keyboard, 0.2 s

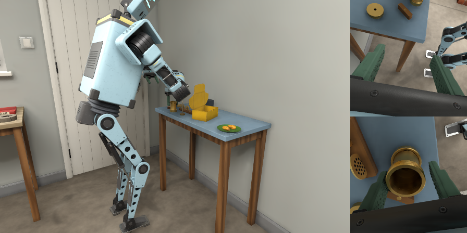R -17 332 1499, 0 100 -2, -84 -1 -54, 61. L -181 206 1776, 43 64 -64, -83 -1 -56, 70. Base. Camera 1140, 0 28 96, 100 0 0

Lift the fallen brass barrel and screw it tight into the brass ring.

-
